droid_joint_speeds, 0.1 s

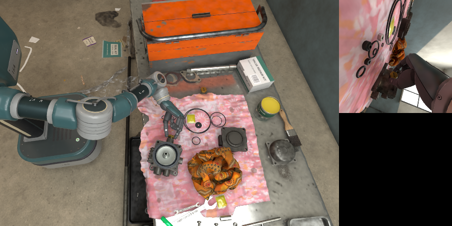R joints 81 18 -117 67 37 -104 57, 614 -253 54, -32 -85 -42, 94 -35 1, 10, tips 15 29 125, 15 64 127, 7 45 71, -10 41 64, -21 40 58. Torso joints 357. Camera 553 -514 862, 8 40 -91, 99 -15 2

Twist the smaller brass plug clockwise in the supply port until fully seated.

[-0.01, -0.01, 0.00, -0.01, 0.00, 0.01, 0.00, 0.84, 0.002, -0.026, -0.005, -0.003, 0.024, -0.004, 0.000, 0.000, 0.000, 0.000, 0.000, 0.000, 0.000, 0.000, 0.000, 0.000]
